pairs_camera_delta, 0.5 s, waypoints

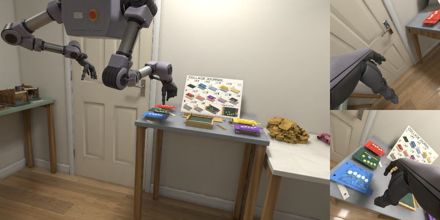R 10 -51 1300, -6 97 25, 37 -21 90, 44, tips 15 3 124, 24 81 116, 5 43 75, -11 40 66, -27 38 59. L -525 -221 1501, -7 97 24, -42 19 -89, 96, tips 15 12 123, 26 -105 124, 5 -106 125, -16 -106 122, -40 -102 103. Base. Camera 400, 7 -97 -24

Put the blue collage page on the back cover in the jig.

R: position x=-1 y=+23 z=+6 grip=-20 thumb thumb_x=+0 thumb_y=+14 thumb_z=-14 index index_x=+0 index_y=-8 index_z=-6 middle middle_x=+0 middle_y=+0 middle_z=+0 ring ring_x=+0 ring_y=+0 ring_z=-1 little little_x=+0 little_y=+0 little_z=+0 | base forward=+0 left=+0 turn_left=+0.0
